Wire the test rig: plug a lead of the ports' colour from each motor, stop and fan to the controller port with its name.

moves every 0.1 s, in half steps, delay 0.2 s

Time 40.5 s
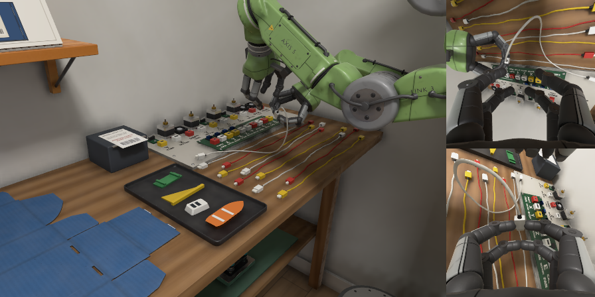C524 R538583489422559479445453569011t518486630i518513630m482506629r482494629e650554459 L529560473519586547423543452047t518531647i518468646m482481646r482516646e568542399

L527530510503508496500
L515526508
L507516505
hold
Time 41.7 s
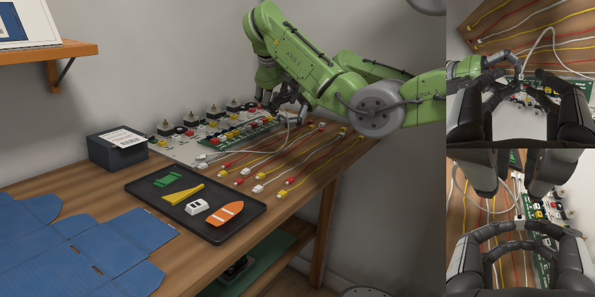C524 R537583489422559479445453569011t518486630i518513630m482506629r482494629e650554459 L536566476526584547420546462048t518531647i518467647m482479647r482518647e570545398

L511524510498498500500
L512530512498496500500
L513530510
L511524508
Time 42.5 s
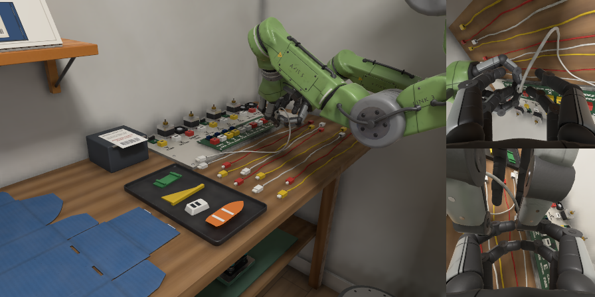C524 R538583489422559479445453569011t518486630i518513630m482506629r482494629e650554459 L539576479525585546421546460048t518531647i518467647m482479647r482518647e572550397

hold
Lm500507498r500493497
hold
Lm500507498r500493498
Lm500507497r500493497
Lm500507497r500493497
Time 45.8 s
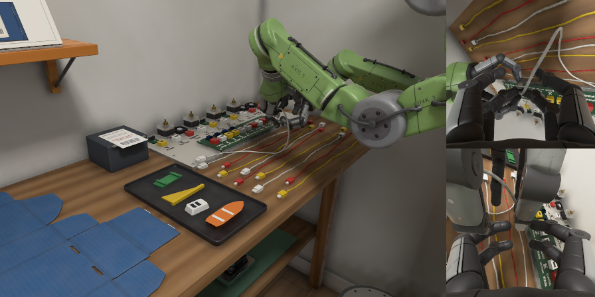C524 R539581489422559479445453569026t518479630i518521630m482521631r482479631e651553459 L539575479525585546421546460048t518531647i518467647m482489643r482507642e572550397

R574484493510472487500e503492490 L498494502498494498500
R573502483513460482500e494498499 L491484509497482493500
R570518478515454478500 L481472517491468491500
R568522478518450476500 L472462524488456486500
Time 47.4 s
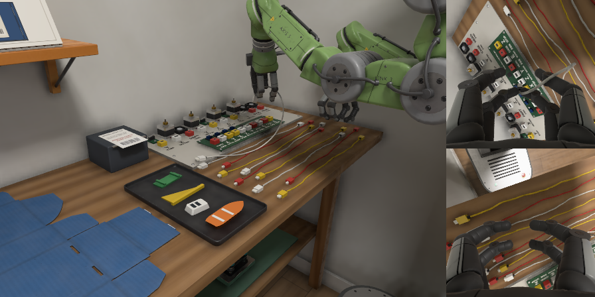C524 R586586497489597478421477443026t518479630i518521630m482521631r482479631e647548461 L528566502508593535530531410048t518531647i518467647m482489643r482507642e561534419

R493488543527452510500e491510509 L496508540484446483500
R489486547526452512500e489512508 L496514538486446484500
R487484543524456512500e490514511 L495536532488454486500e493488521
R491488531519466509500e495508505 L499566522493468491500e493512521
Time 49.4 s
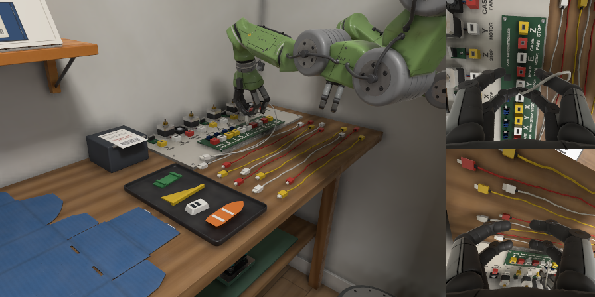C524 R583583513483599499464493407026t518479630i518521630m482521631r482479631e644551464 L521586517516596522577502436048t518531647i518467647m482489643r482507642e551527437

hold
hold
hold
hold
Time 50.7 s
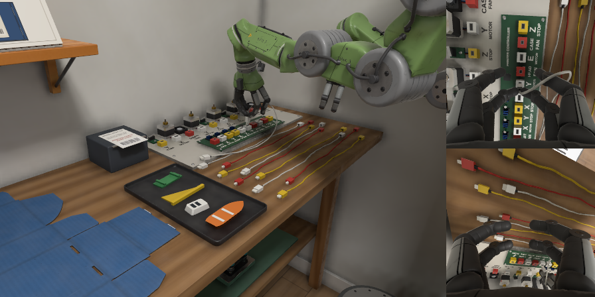C524 R583583513483599499464493407026t518479630i518521630m482521631r482479631e644551464 L522586517516596522577502437048t518531647i518467647m482489643r482507642e552527436

L501502496
L499504496
L499504496
L499506496
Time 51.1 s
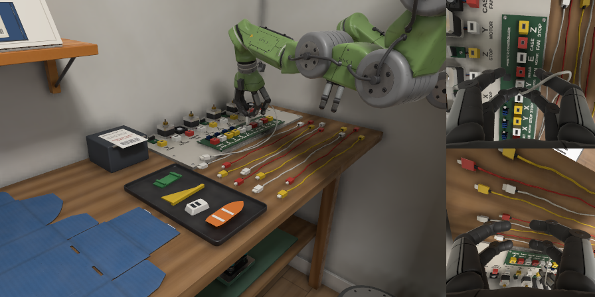C524 R583583513483599499464493407026t518479630i518521630m482521631r482479631e644551464 L522586516515596523578503438048t518531647i518467647m482489643r482507642e552528436

L500506498
hold
hold
hold
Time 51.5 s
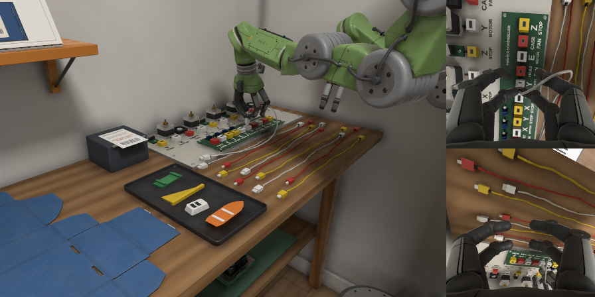C524 R583583513483599499464493407026t518479630i518521630m482521631r482479631e644551464 L521587516515596523578503438048t518531647i518467647m482489643r482507642e552528436

L500498498500500498500
L500496498498500498500e495500505
L502492500e497504506
L506490503
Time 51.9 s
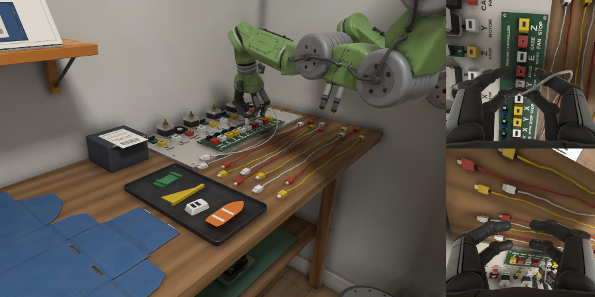C524 R583583513483599499464493407026t518479630i518521630m482521631r482479631e644551464 L521587516515596523578503438048t518531647i518467647m482489643r482507642e552528436

L504496501
L502500498
L499504496
L498506498
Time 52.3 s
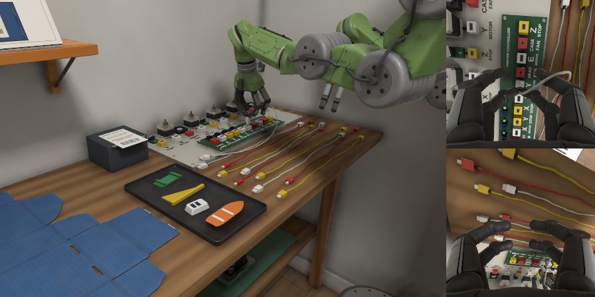C524 R583583513483599499464493407026t518479630i518521630m482521631r482479631e644552464 L522586517516596522578502438048t518531647i518467647m482489643r482507642e552529437

L498506498
L500504498
L501504496
hold
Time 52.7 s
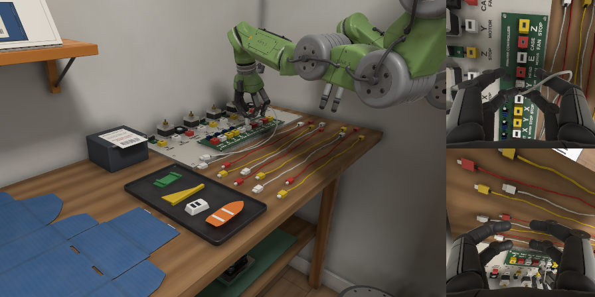C524 R583582513483599499464493407026t518479630i518521630m482521631r482479631e644552464 L521587517515596522578502438048t518531647i518467647m482489643r482507642e552529437

L500504498
hold
L502504498e500492500
L504512499
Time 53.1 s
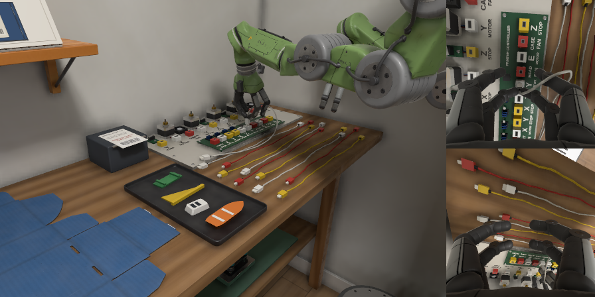C524 R583583513483599499464493407026t518479630i518521630m482521631r482479631e644552464 L521587517515596522578502438048t518531647i518467647m482489643r482507642e552529437

L505520497502502500500
L507528495
L509534495
L507536495r500496499
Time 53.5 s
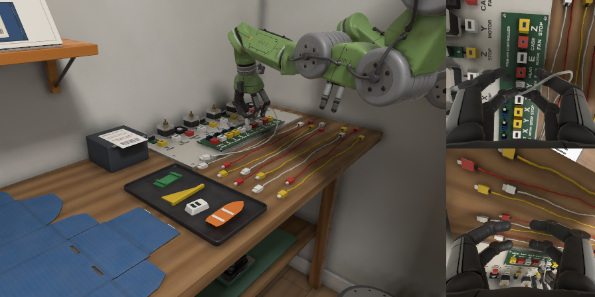C524 R583582513483599499464493407026t518479630i518521630m482521631r482479631e644551464 L522588517515596523578503437048t518531647i518467647m482489642r482507641e552529436

L507532495r500495499
hold
hold
hold
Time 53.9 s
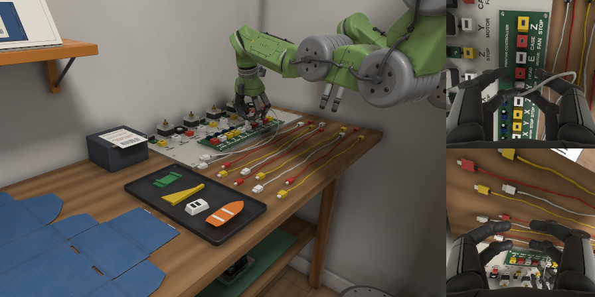C524 R583582512483599499464493407026t518479630i518521630m482521631r482479631e644551464 L522590517514596523578504437048t518531647i518467647m482488641r482506640e553530436

L505518497
L502508498
L502502498
L502500498
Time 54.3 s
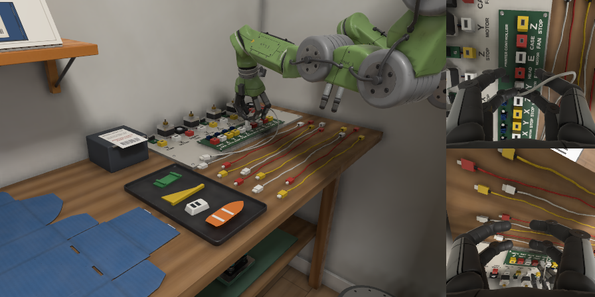C524 R583582513483599499464493407026t518479630i518521630m482521631r482479631e644552464 L522590516514596523577504437048t518531647i518467647m482488642r482506641e552529436

L504500499
Lr500494498
hold
hold
Lt500500495i500498488m500478490r500526492
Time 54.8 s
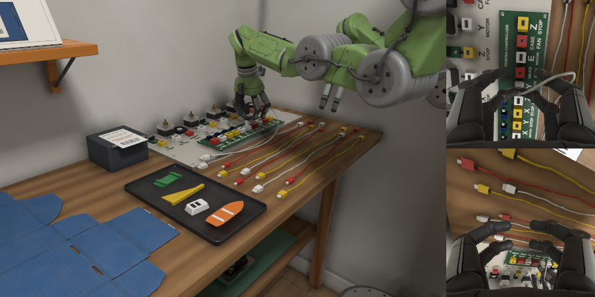C524 R583582513483599499464493407026t518479630i518521630m482521631r482479631e644551464 L522589516515596522578503437048t518531647i518467647m482488643r482506642e552529436

L504498499t500508494i500492495m500463494r500545494
L505490497t500515501i500486503m500458502r500546503
L503478492t500514504i500487507m500478508r500524508
L499460482495500503500m500496507r500505507
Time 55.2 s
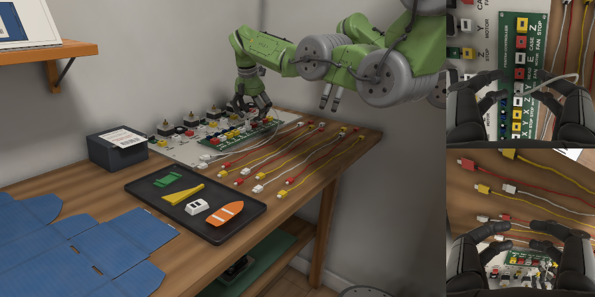C524 R583583513483599499464493407026t518479630i518521630m482521631r482479631e644551464 L523589517515596523578502437063t518539643i518460642m482457639r482543639e553529436

L494442471491500507500r500496504e505486497
L490428462486500512500e505482497
L483422453481500515500m500502501
L482414449481500515500
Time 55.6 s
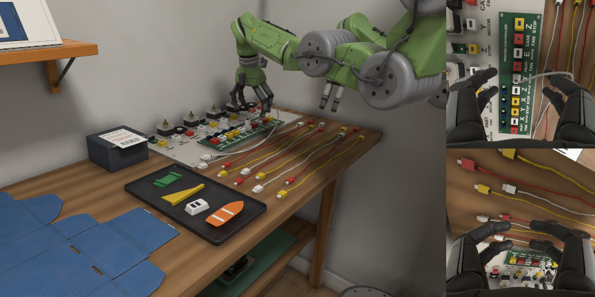C524 R583583513483599499464493407026t518479630i518521630m482521631r482479631e644552464 L521578511511598517577503437078t518547647i518453647m482452646r482548646e554526434

L483416451481500515500e502462498
L488424460484500512500e502468502
L494438473489500508500
L498464484
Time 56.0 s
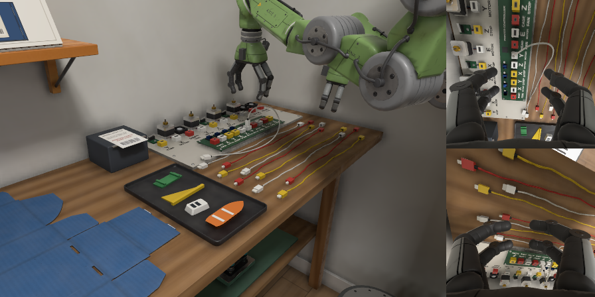C524 R583583513483599499464493407026t518479630i518521630m482521631r482479631e644551464 L517561501500600506577504437078t518547647i518453647m482453647r482547646e555518433

L501486494
hold
hold
L508498475505500507500t500499500i500503500m500503500r500497500
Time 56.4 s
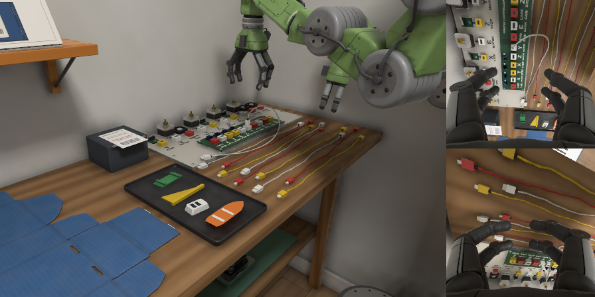C524 R583583513483599499464493407026t518479630i518521630m482521631r482479631e644551464 L517557500498600503577503436078t518547647i518453647m482453647r482547646e555515433

L516496450510500514500t500493495i500509493m500508493r500491493
L514500421513502518500t500489490i500512488m500512488r500488487
L505506404513504522500t500489487i500512486m500512486r500488486
L478526406501508518500t500489489i500510490m500511490r500490491
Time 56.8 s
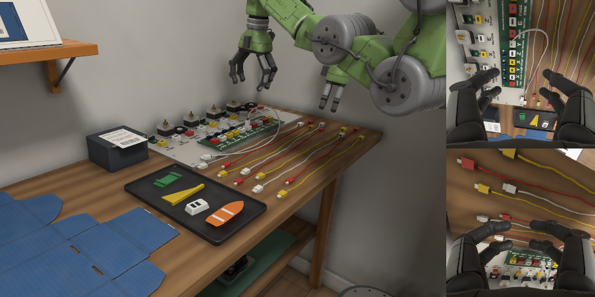C524 R583583513483599499464493407026t518479630i518521630m482521631r482479631e644551464 L519557491490599510576514436061t518539642i518462640m482462640r482537640e561522422

L449546421486512510500i500510495m500510495r500490496
L427558436479514507500i500510499m500509499r500490499
L419558445477514507500t500497500i500505500m500505500r500494500
L419556445475514506500t500496500i500505500m500505500r500495500
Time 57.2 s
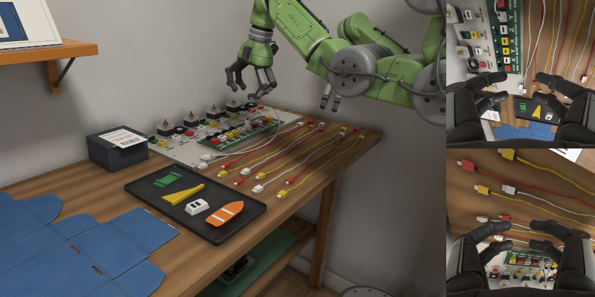C524 R583582513483599499464493407026t518479630i518521630m482521631r482479631e644551464 L509565474481598506569518430038t518529631i518475631m482475631r482525631e563533413

L422554444475514506500t500494500
L426558444477514507500t500496499i500503499m500503499r500497499
L429566449479514505500t500491496i500513494m500513494r500487494
L441576461483512505500t500497500i500501500m500501500r500500499
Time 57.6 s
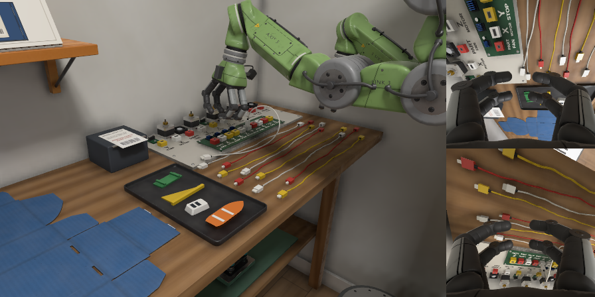C524 R583582513483599499464493407026t518479630i518521630m482521631r482479631e644551464 L492577463478597491561507421027t518523631i518480631m482480631r482520631e556539414

L458582471487508506500t500496499i500506498m500506498r500495498
L478562483491504505500t500502502i500494503m500494503r500506503
L493534493r500505502
L502512498
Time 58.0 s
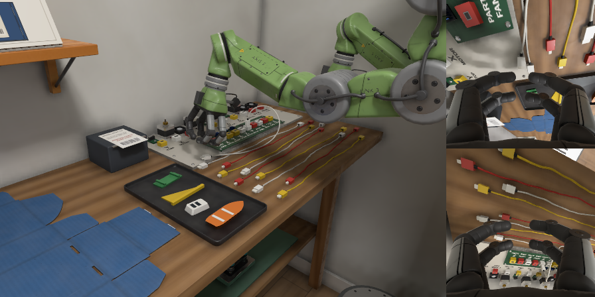C524 R583583513483599499464493407026t518479630i518521630m482521631r482479631e644551464 L483592456475595483556499417017t518518630i518485629m482485629r482515629e553546414

hold
Lm500499500
hold
hold
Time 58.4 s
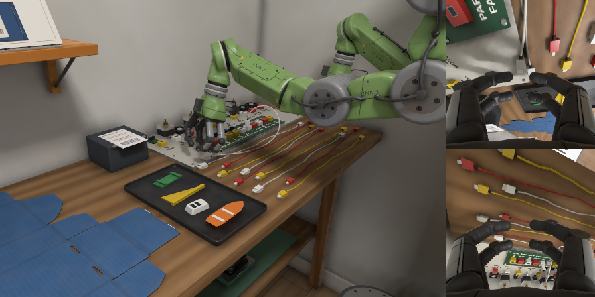C524 R583582513483599499464493407026t518479630i518521630m482521631r482479631e644551464 L483594456474595482556500417024t518521631i518480631m482480631r482520630e554546414

hold
L500500500
hold
L502498500
L502498500
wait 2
L500508498
L501516496
